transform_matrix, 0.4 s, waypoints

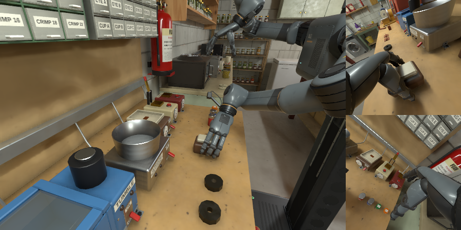R 487 -15 337, 0 0 -100, 100 0 0, 96, tips 17 -13 122, 29 106 124, 6 107 125, -18 107 121. L 480 305 32, 30 4 -95, 1 -100 -4, 88, tips 17 6 124, 28 -99 125, 6 -99 124, -17 -99 121. Camera 443 871 420, 27 -86 -43, -95 -31 1
right matrix: -0.001 1.000 -0.001 0.487 1.000 0.001 0.000 -0.015 0.000 -0.001 -1.000 0.337; gripper: 0.096; thumb: 0.017 -0.013 0.122; index: 0.029 0.106 0.124; middle: 0.006 0.107 0.125; ring: -0.018 0.107 0.121
left matrix: 0.952 0.009 0.305 0.480 -0.005 -0.999 0.043 0.305 0.305 -0.043 -0.951 0.032; gripper: 0.088; thumb: 0.017 0.006 0.124; index: 0.028 -0.099 0.125; middle: 0.006 -0.099 0.124; ring: -0.017 -0.099 0.121

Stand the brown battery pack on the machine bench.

left matrix: 0.952 0.009 0.305 0.479 -0.005 -0.999 0.044 0.308 0.305 -0.043 -0.951 0.100; thumb: 0.017 0.005 0.124; index: 0.029 -0.099 0.125; middle: 0.006 -0.098 0.124; ring: -0.018 -0.099 0.121
